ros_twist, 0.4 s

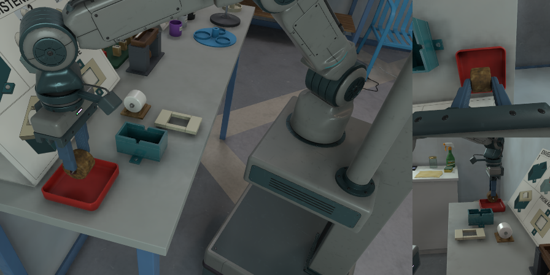R 399 522 81, 0 -1 -100, -29 96 -1, 35. Camera 10 794 515, 33 -68 -65, -86 -50 9

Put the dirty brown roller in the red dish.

twist: {linear: {x: 0.001, y: -0.001, z: -0.064}, angular: {x: 0.00, y: 0.00, z: 0.00}}
gripper: {position: 0.025}
